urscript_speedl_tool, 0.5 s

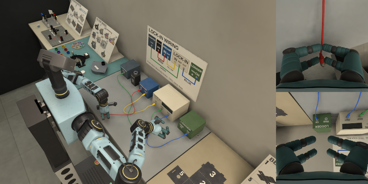R 163 999 677, 72 57 40, -48 0 88, 24, tips 19 -20 109, 19 20 109, -19 19 109, -19 -20 109. L -231 1167 887, 1 100 0, 21 0 -98, 0, tips 19 6 109, 19 -8 109, -19 -13 109, -19 12 109. Base. Camera 1194, 0 72 70, 100 0 0

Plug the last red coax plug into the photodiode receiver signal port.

speedl(in_tool([0.000, 0.000, 0.000, 0.00, 0.00, 0.00]), a=5) # right
rq_move(200) # right
set_thumb([0.000, 0.000, 0.000]) # right
set_index([0.000, 0.000, 0.000]) # right
set_middle([0.000, 0.000, 0.000]) # right
set_ring([0.000, 0.000, 0.000]) # right
speedl(in_tool([0.041, -0.045, -0.041, -0.01, 0.00, 0.59]), a=5) # left
rq_move(255) # left
set_thumb([0.000, 0.000, 0.000]) # left
set_index([0.000, 0.000, 0.000]) # left
set_middle([0.000, 0.000, 0.000]) # left
set_ring([0.000, 0.000, 0.000]) # left
set_base([0.000, 0.000, 0.000])
